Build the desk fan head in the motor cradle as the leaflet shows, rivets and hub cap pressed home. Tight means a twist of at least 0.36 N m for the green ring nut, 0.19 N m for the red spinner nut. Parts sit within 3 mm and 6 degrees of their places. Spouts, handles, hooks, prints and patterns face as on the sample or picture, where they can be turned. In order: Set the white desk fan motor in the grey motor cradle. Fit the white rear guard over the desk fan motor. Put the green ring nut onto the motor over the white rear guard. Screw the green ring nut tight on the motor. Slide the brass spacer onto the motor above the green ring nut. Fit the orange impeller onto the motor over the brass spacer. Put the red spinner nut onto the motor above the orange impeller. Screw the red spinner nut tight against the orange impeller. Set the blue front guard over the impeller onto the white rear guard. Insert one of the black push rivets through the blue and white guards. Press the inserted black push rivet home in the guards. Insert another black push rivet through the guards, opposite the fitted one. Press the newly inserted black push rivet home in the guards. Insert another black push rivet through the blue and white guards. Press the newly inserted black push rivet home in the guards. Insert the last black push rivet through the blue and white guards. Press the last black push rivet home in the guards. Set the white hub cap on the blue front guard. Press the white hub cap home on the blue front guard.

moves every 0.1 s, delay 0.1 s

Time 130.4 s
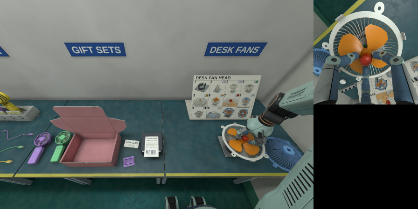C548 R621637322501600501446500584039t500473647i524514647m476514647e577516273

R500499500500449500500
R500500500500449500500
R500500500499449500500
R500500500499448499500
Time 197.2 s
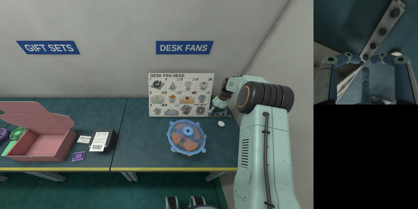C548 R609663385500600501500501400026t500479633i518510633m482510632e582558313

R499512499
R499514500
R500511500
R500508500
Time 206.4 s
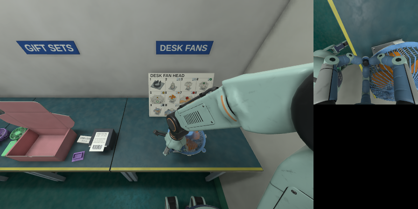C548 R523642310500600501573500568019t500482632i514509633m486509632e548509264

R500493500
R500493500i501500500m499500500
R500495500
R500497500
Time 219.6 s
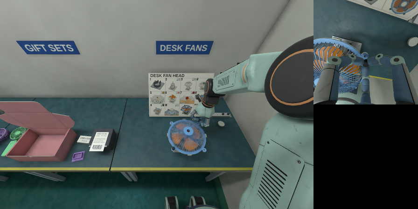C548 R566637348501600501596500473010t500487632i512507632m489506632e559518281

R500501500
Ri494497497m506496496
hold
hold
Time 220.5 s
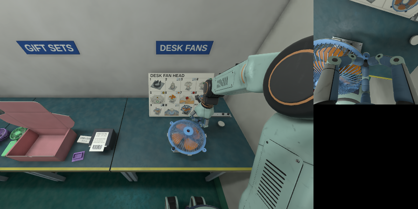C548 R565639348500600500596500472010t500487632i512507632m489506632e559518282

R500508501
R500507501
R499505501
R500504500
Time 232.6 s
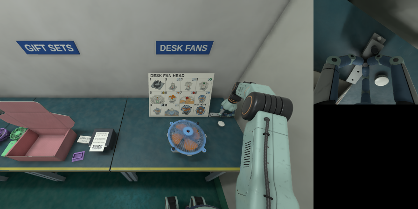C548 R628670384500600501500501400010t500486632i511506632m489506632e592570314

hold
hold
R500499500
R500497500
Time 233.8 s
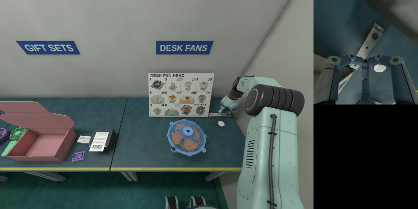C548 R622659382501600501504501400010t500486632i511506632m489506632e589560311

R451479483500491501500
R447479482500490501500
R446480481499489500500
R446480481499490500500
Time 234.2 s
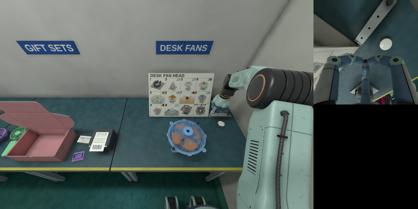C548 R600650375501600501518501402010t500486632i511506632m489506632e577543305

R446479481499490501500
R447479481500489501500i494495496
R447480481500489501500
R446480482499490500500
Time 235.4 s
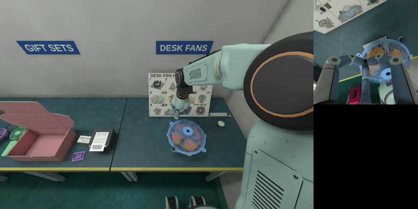C548 R531626351501600501561500421010t500486632i511506632m489506632e549517279

R485523495500493501500
R494525498500495501500
R498519500
R500512500
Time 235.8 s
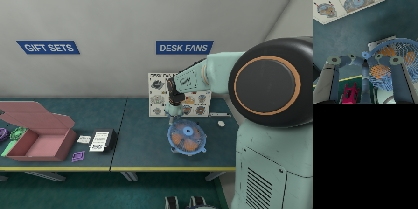C548 R525636349500600501569501427010t500486632i511506632m489506632e545519282

R500505500500500500500
hold
R500500500
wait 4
R500502500
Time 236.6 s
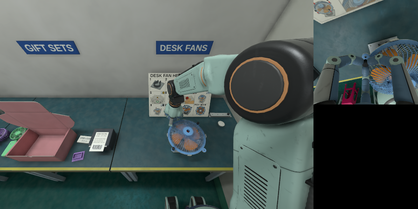C548 R525638349500600501569501427010t500486632i511506632m489506632e545520284

R500504500
R500507500
R500508500
R500508500
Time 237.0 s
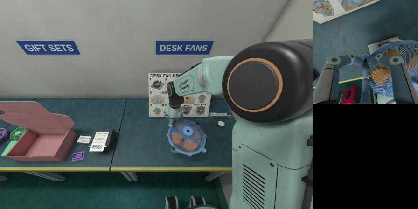C548 R525640349500600501569501427010t500486632i511506632m489506632e545521284

R500506500
R500504500
R500503500i494494495
hold
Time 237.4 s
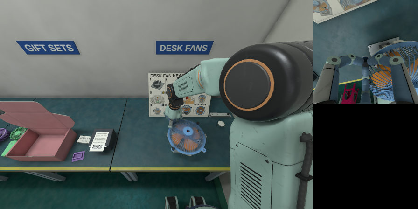C548 R525643349500600501569501427010t500486632i511506632m489506632e544522286

hold
hold
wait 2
Rt500502499i497497498m503498499
Rt500501500i499500500m501500500
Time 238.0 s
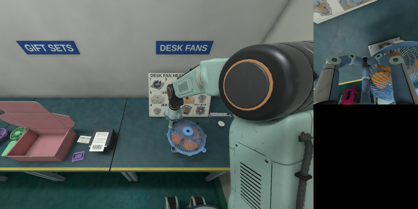C548 R525643349500600501569501427010t500486632i511506632m489506632e544522286

Rt500498500i502501500m498501500
Rt500497500i503502500m497502500
Rt500497499
Rm498501500
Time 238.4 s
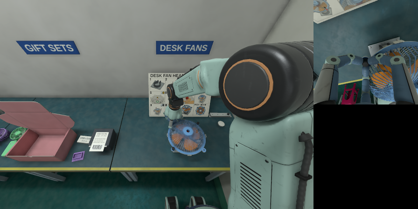C548 R525643349500600501569501427015t500483633i513507633m488507632e544522286

Rt500500499i502501500m498501500
Rt500501500
R500498500
R500495500
R500493500
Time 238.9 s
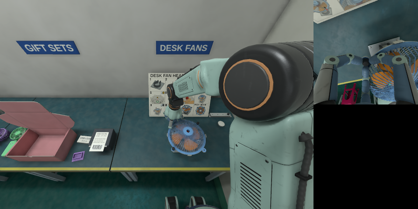C548 R525642349500600501569501427019t500483632i516508633m485508632e544522286

R500493500
R499495500t500499501
hold
R500499500
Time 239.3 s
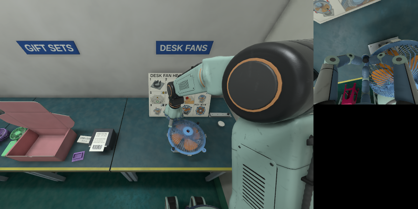C548 R525640349500600501569501427019t500483632i516508633m485509632e545521284

Ri500501500
hold
hold
Rt500505500i495498500m504498500
hold
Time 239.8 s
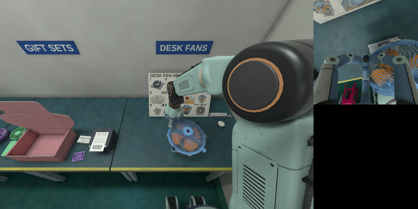C548 R525639349500600501569501427020t500482633i516509633m485509632e545520284

Rt500505500i496497500m504498500
Rt500505500i496497500m504498500
Rt500505500i496497500m504498500
Rt500505500i495497500m504498500
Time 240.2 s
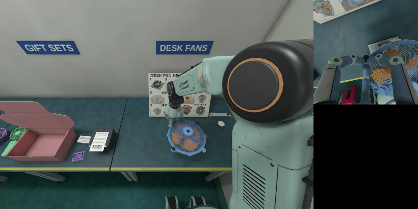C548 R525639349500600501569501427007t500489633i510506633m490506633e545520284

Rt500505500i495497500m504497500
Rt500504500i495497500m504497500
R500501500t500501499i498499499m501499499
R500503500t500504497i495497496m504498497
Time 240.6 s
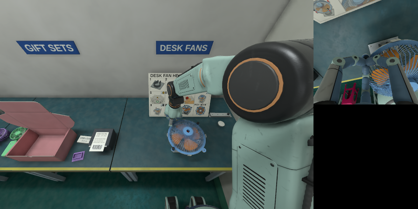C548 R525639349500600501569501427000t500493634i507504635m493504634e545520284

R499505501m504497497
R497507502
R496508503t500504498
R497509503m504498498
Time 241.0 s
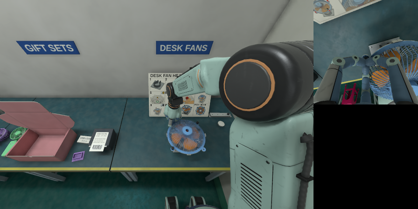C548 R524642349500600501569501427000t500493633i506504633m493504633e544521286

R498510501t500511493i486492489m513492490
R499512500t500517486i478487478m521488479
R499514499t500520482i474485472m524485473
R499515499t500519484
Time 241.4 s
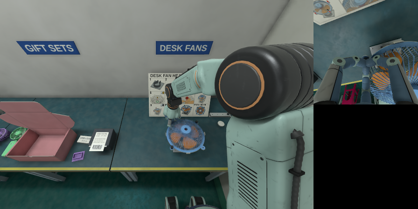C548 R524643351500600501569501427000t500495631i506504631m495504631e543523288

R499515499i475485474m524485475
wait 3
R500511498
R500508497
R502505496
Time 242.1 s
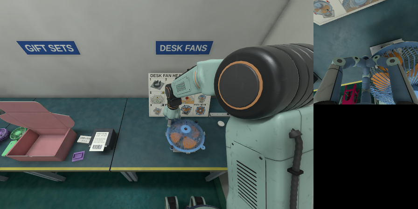C548 R524644351500600502569501427000t500495631i506504631m495504631e543523288

R504502494
R505499493
R504496493
R503492496
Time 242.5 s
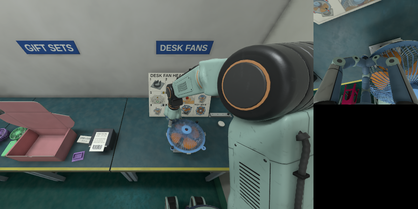C548 R525643349500600501569501427000t500495632i505503632m495503632e544522286

R501487499
R499486501
R498488501
hold
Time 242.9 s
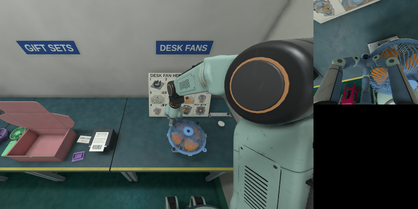C548 R525638348500600501569501427000t500495632i505503632m495504632e545520283

R500498501
hold
R500500500
Rt500519483m523486474
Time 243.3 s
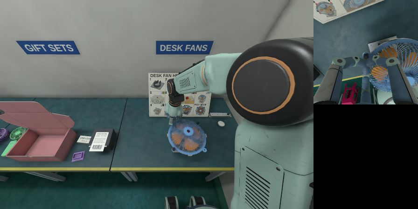C548 R525636349500600501569501427000t500495632i505503632m495504632e545519283

Rt500516486i479488478m520489479
Rt500512490i483491484m516491485
Rt500508493i488494489m511494490
Rt500505495i491496492m508496493
R500497500t500499497i496499495m503500495
R500492500t500489500i507506499m493506499
R502485501500498500500t500483502i513510501m486509502
R507481502500495500500t500485502i513509502m487509503
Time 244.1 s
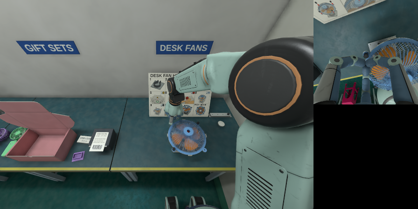C548 R525634349500600501569501428006t500488631i508506630m491507630e545519282

R517483505500491500500t500492501i509505502m491505502
R528489509500487500500t500498500m497501501
R540500513499484500500t500501500i501499500
R549510516499483500500
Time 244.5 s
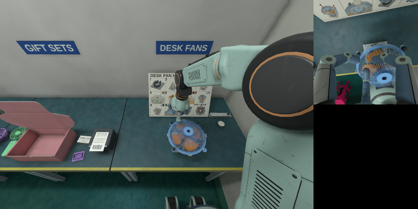C548 R535627352500600501580501440031t500477633i519513633m480513633e549517279

R554515518500482500500m501499500
R557517518501481499500i499499500
R558518518500481499500
R556518519500482500500t500501500m500499500
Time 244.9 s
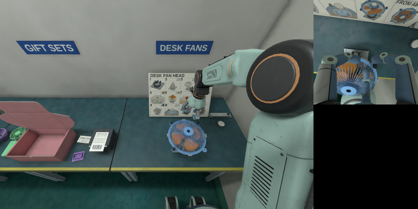C548 R559634359500600500593500464029t500478633i519512633m481512633e556521286

R557519519501481500500i499499500m501499500
R558519519501481499500
R557518519500481499500
R557518519500481499500
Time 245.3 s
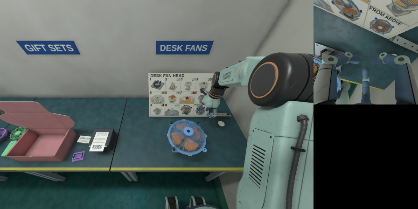C548 R584642368500600500600500491026t500479633i518511633m482511633e566530296

R558518518501481499500
R557518518501482500500
R557518519501482500500
R556519519500481499500
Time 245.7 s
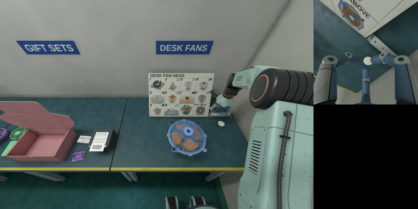C548 R610650376499600500598501519026t500479633i518511633m482511633e579543304

R553519518500482499500
R550519516501484499500
R540517513501487499500
R528516509501491500500
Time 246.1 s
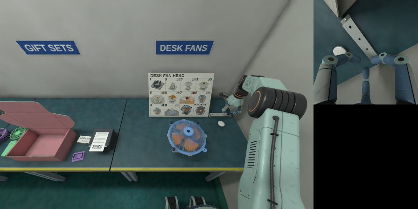C548 R632658383500600500590500544026t500479633i518511633m482511633e592562311

R515512505501495500500
R506508502
hold
R500501501500500499500
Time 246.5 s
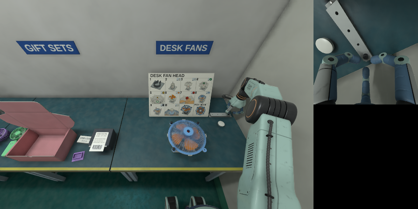C548 R638663385500600501587500550026t500479633i518511633m482511633e597573312

hold
hold
hold
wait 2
R500504500
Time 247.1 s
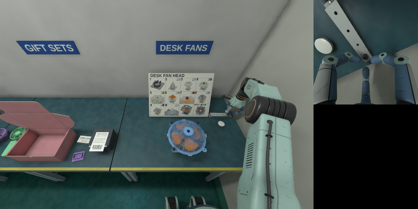C548 R638663385501600501587499550026t500479633i518511633m482511633e597574312

R500509499
R500513499
R500514500
R500511500
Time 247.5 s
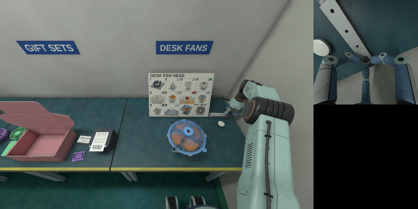C548 R638667385501600501587499550026t500479633i518511633m482511633e597575313

R500508500
hold
hold
hold
